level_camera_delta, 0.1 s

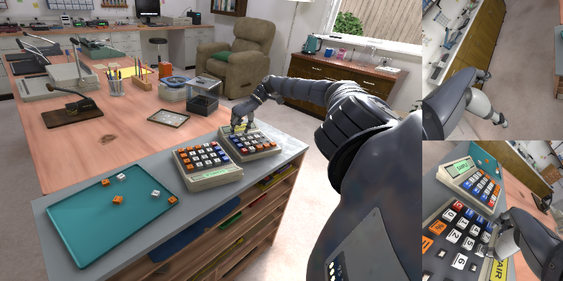R 146 475 810, -8 100 -3, -91 -9 -40, 31, tips 16 15 124, 15 77 126, 6 44 74, -10 40 66, -22 39 59. L -257 241 -28, 0 100 0, 98 0 -19, 96, tips 15 12 123, 21 -106 124, 4 -106 125, -13 -107 122, -28 -104 102. Base. Camera 534, 3 55 84, 100 -6 0

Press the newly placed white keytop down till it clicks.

R499491499503500493485t500511500i500494499m500500499r500500500l500500500 L499499502500500500500 B500500500
